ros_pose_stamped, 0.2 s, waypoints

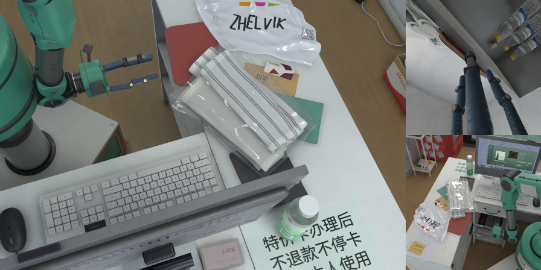R 290 -424 845, 71 -71 0, 0 0 -100, 58. Camera -318 -881 1969, 38 17 -91, 45 -89 2
pose: {position: {x: 0.2900, y: -0.4244, z: 0.8452}, orientation: {x: -0.270, y: 0.654, z: -0.653, w: 0.270}}
gripper: {position: 0.0583}

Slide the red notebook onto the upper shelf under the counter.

pose: {position: {x: 0.2989, y: -0.4379, z: 0.8479}, orientation: {x: -0.270, y: 0.654, z: -0.653, w: 0.270}}
